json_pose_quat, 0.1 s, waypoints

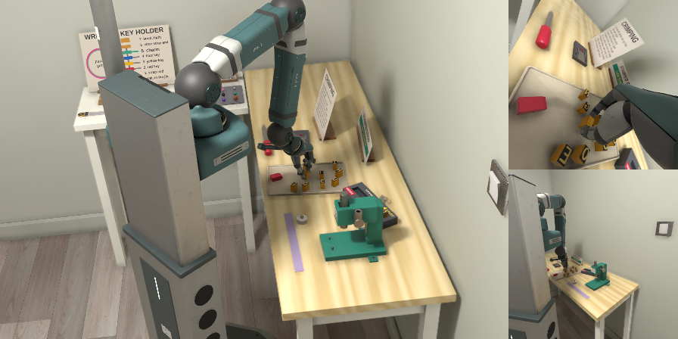R 453 38 39, 4 -13 -99, 97 26 1, 8, tips 15 30 124, 16 63 125, 7 44 71. Base. Camera -763 -1200 1275, 52 64 -57, 74 -67 -7
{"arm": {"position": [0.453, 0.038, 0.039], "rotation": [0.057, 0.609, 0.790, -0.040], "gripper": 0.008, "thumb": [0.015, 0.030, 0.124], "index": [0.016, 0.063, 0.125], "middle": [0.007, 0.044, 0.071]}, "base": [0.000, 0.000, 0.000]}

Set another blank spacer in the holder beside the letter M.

{"arm": {"position": [0.453, 0.038, 0.062], "rotation": [0.057, 0.610, 0.789, -0.043], "gripper": 0.000, "thumb": [0.015, 0.034, 0.123], "index": [0.016, 0.060, 0.124], "middle": [0.007, 0.044, 0.068]}, "base": [-0.001, 0.000, 0.000]}
